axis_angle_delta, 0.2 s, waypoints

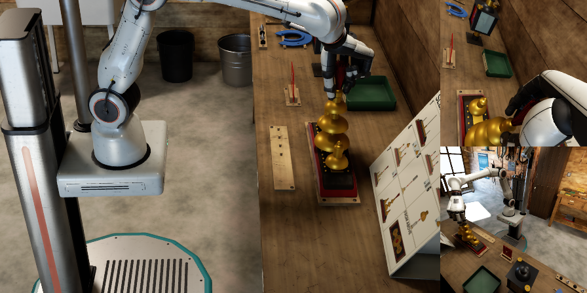R 664 -25 240, 1 -1 -100, 68 73 0, 31, tips 21 40 176, 33 92 178, 9 92 178, -14 57 93, -30 55 84. Base. Camera 325 -1452 1040, 1 82 -57, 100 -2 -1

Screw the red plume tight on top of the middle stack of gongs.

position: 0.1 -0.1 -0.1; rotation: 0.02 0.02 1.00 21.0; gripper: 3.1; thumb: 0.0 0.0 0.0; middle: 0.0 0.0 0.0; ring: 0.0 0.0 0.0; little: 0.0 0.0 -0.1
base: 0.0 0.0 0.0
